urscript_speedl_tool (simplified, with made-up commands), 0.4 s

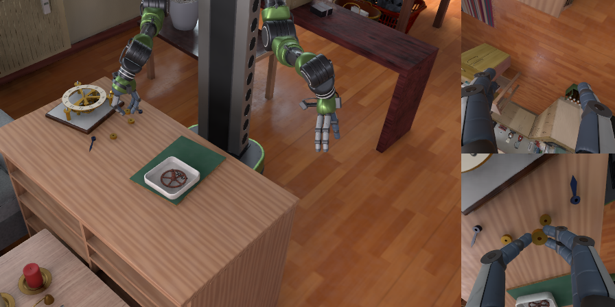R -337 1199 1559, 0 100 0, 78 0 62, 16, tips 0 -17 145, 12 16 146, -12 17 146. L 348 1016 1205, 15 88 -45, 49 33 81, 126, tips 0 75 145, 12 -74 147, -12 -74 147. Base. Camera 2073, 3 67 74, 100 -4 0

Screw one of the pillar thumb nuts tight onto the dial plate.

right: speedl(in_tool([0.196, 0.002, -0.065, -0.01, -0.01, -0.44]), a=5)
right: rq_move(253)
right: set_thumb([0.000, 0.000, 0.000])
right: set_index([0.000, 0.000, 0.000])
right: set_middle([0.000, 0.000, 0.000])
left: speedl(in_tool([0.000, 0.000, 0.000, 0.00, 0.00, 0.00]), a=5)
left: rq_move(0)
left: set_thumb([0.000, 0.000, 0.000])
left: set_index([0.000, 0.000, 0.000])
left: set_middle([0.000, 0.000, 0.000])
set_base([0.000, 0.000, 0.000])
